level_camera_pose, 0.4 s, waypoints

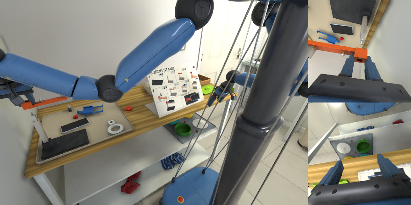R 411 496 861, -18 94 30, -86 0 -51, 94. L -511 270 497, -30 83 47, -84 0 -54, 31. Base. Camera 538, -1 50 87, 100 1 0
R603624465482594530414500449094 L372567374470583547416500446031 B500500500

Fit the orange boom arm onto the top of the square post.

L373570373471582549414500449000
